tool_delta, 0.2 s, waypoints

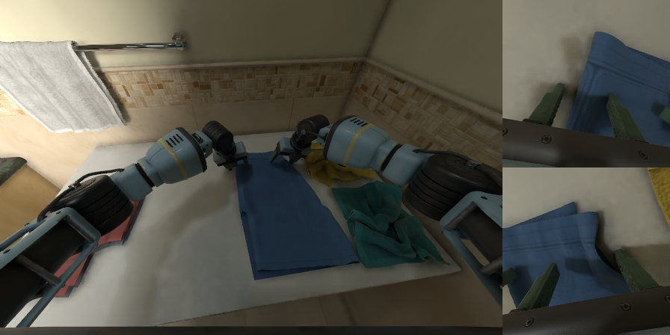R 124 471 496, -31 91 28, 95 28 13, 79. L -54 477 475, 21 91 34, 95 -27 13, 61. Base. Head 0 46. Camera 1284, 0 72 70, 100 0 0

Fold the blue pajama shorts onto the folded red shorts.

R500500503500500500500 L500500502500500500500 B500500500 E500500
